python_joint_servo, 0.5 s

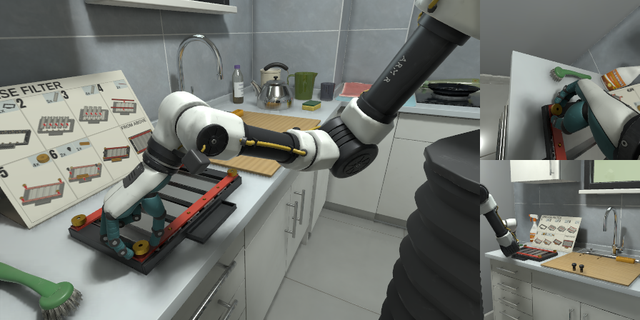R joints 7 26 108 23 -75 5, 477 -343 47, -1 -1 -100, 100 4 -1, 27, tips 15 26 124, 24 68 126, 6 68 125, -10 40 64, -21 39 58. Torso joints 356. Base. Camera 457 43 359, -35 -83 -43, -92 40 -2
arm.servo_j([0.126, 0.446, 1.888, 0.404, -1.315, 0.091])
arm.gripper.move(0.027)
arm.move_thumb(0.015, 0.026, 0.124)
arm.move_index(0.024, 0.068, 0.126)
arm.move_middle(0.006, 0.068, 0.125)
arm.move_ring(-0.010, 0.040, 0.064)
arm.move_little(-0.021, 0.039, 0.058)
torso.move(0.356)
base.move(0.000, 0.000, 0.000)

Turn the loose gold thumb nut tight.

arm.servo_j([0.385, 0.595, 1.547, 1.165, -1.596, -1.040])
arm.gripper.move(0.026)
arm.move_thumb(0.014, 0.026, 0.124)
arm.move_index(0.024, 0.067, 0.126)
arm.move_ring(-0.010, 0.040, 0.065)
arm.move_little(-0.021, 0.039, 0.059)
